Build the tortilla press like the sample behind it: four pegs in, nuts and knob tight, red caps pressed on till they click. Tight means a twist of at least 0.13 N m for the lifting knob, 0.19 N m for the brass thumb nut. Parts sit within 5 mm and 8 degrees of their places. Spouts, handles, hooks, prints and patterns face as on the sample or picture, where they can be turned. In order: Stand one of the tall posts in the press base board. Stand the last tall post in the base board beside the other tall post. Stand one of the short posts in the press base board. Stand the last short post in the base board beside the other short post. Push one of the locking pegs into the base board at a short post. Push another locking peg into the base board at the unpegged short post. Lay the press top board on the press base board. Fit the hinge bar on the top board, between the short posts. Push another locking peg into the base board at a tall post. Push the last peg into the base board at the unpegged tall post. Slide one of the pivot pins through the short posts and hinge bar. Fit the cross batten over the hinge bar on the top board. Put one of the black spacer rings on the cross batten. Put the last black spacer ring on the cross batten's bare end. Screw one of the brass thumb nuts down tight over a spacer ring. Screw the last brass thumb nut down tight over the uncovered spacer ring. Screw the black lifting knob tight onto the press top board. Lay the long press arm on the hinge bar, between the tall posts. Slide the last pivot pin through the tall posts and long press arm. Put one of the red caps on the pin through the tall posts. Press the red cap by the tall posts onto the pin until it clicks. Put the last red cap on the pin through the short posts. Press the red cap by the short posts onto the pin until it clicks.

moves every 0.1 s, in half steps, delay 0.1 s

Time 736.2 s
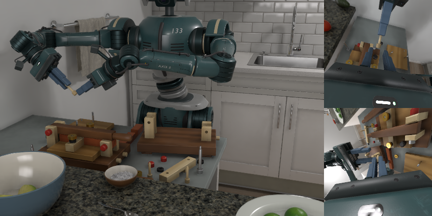C518 R422577546571565475438576521006e378550634 L433580542422556527533501595030e549561541

L478518507
L481516508
L485512507
L490508503
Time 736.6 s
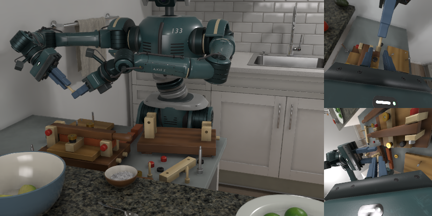C518 R422577546571565475438576521006e378550634 L428584543421556526532500595030e545563541

L493504501
hold
hold
L500500500500500500471
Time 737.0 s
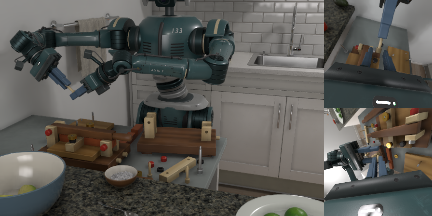C518 R422577546572565475438576521006e378550634 L427585544421556526532500595030e544563542

hold
hold
hold
hold
